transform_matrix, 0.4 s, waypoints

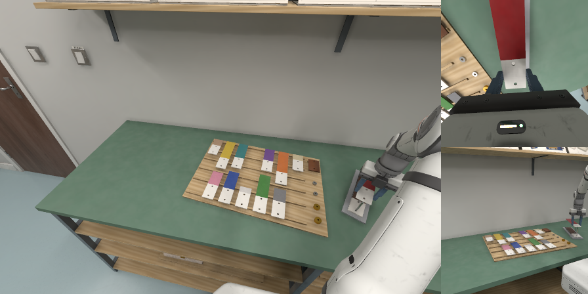R 533 -284 110, 1 1 -100, -46 -89 -1, 49. Base. Camera 7 166 698, 75 15 -65, 19 -98 0
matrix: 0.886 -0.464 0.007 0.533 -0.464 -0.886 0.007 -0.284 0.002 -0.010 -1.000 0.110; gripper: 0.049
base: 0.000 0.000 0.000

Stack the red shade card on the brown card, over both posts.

matrix: 0.884 -0.467 0.010 0.534 -0.467 -0.884 0.000 -0.292 0.009 -0.004 -1.000 0.108; gripper: 0.038
